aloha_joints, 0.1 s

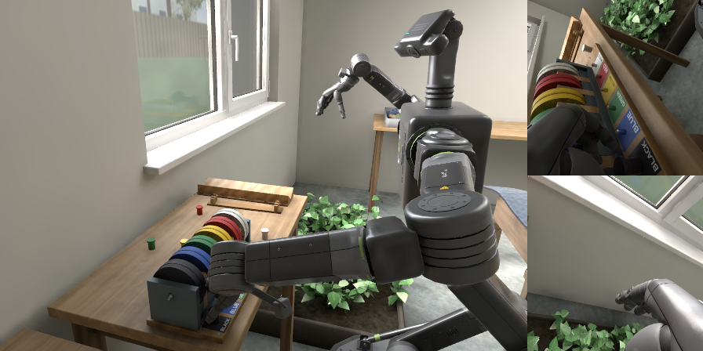R joints 116 98 -73 123 -99 99 -136, 329 -469 305, 0 0 -100, 91 -42 0, 96, tips 15 -12 123, 21 106 124, 4 106 125, -13 107 122, -28 104 102. L joints 92 86 -106 87 138 -54 -122, 439 460 48, 47 0 -88, 0 100 0, 19, tips 15 -23 124, 16 -70 125, 7 -44 70, -10 -41 61, -22 -40 56. Torso joints 254. Base. Camera 191 988 534, 26 -91 -33, -96 -28 1
[1.597, 1.497, -1.851, 1.515, 2.415, -0.936, -2.130, 0.20, 0.015, -0.023, 0.124, 0.016, -0.070, 0.125, 0.007, -0.044, 0.070, -0.010, -0.041, 0.061, -0.022, -0.040, 0.056, 2.020, 1.703, -1.270, 2.139, -1.735, 1.731, -2.371, 1.00, 0.015, -0.012, 0.123, 0.021, 0.106, 0.124, 0.004, 0.106, 0.125, -0.013, 0.107, 0.122, -0.028, 0.104, 0.102, 0.254, 0.000, 0.000, 0.000]

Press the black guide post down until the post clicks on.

[1.617, 1.509, -1.832, 1.530, 2.389, -0.961, -2.092, 0.20, 0.015, -0.023, 0.124, 0.016, -0.070, 0.125, 0.007, -0.044, 0.072, -0.010, -0.039, 0.064, -0.021, -0.039, 0.059, 2.020, 1.703, -1.270, 2.139, -1.735, 1.731, -2.371, 1.00, 0.015, -0.012, 0.123, 0.021, 0.106, 0.124, 0.004, 0.106, 0.125, -0.013, 0.107, 0.122, -0.028, 0.104, 0.102, 0.254, 0.000, 0.000, 0.000]
